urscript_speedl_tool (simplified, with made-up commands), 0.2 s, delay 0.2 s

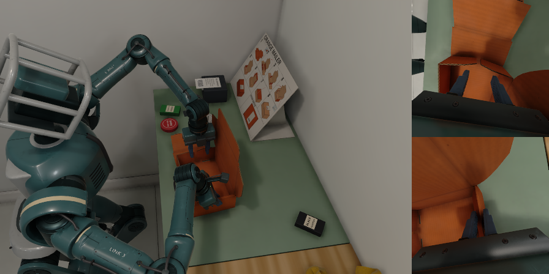R 44 928 626, 44 88 19, 28 7 -96, 15. L -19 917 830, 2 100 0, 96 -2 27, 50. Base. Camera 991, 0 71 70, 100 -1 0

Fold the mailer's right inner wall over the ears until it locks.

right: speedl(in_tool([0.004, -0.002, -0.003, 0.00, 0.00, -0.02]), a=5)
right: rq_move(238)
left: speedl(in_tool([0.000, 0.000, 0.000, 0.00, 0.00, 0.00]), a=5)
left: rq_move(140)
set_base([0.000, 0.000, 0.00])
